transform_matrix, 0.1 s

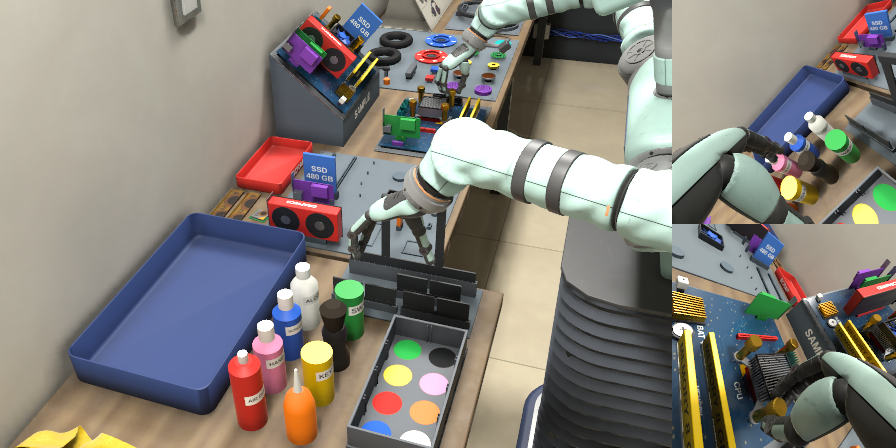R 523 -463 65, -1 -1 -100, 84 55 -1, 17, tips 13 24 104, 20 54 105, 5 54 106. L 424 407 234, -6 0 -100, -100 -1 6, 81, tips 13 10 103, 18 -89 104, 3 -90 105. Base. Camera 216 1151 841, 30 -76 -58, -94 -34 -4
right matrix: -0.545 0.838 -0.006 0.523 0.838 0.545 -0.007 -0.463 -0.003 -0.009 -1.000 0.065; gripper: 0.017; thumb: 0.013 0.024 0.104; index: 0.020 0.054 0.105; middle: 0.005 0.054 0.106
left matrix: 0.005 -0.998 -0.059 0.424 -1.000 -0.005 -0.001 0.407 0.001 0.059 -0.998 0.234; gripper: 0.081; thumb: 0.013 0.010 0.103; index: 0.018 -0.089 0.104; middle: 0.003 -0.090 0.105
base: 0.000 0.000 0.000

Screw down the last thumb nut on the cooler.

right matrix: -0.862 0.507 -0.001 0.523 0.507 0.862 -0.001 -0.462 0.000 -0.001 -1.000 0.066; gripper: 0.009; thumb: 0.013 0.028 0.104; index: 0.020 0.049 0.105; middle: 0.005 0.048 0.106
left matrix: 0.005 -0.998 -0.059 0.424 -1.000 -0.005 -0.001 0.407 0.000 0.059 -0.998 0.234
